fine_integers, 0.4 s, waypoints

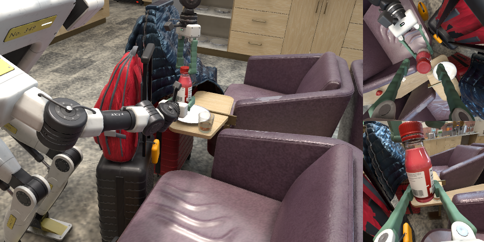R 601 302 767, -2 98 -18, 100 3 5, 50. L 595 314 897, 5 -11 -99, -76 64 -11, 77. Camera 958 -860 1361, -26 83 -49, 94 33 6
60137,30248,76688,-12966,-13952,-11385,5048,59538,31424,89730,-13155,28428,-1862,7688

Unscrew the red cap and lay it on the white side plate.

60120,30246,76745,-12939,-13957,-11376,4144,59551,31434,89821,-13164,28428,-1872,1783
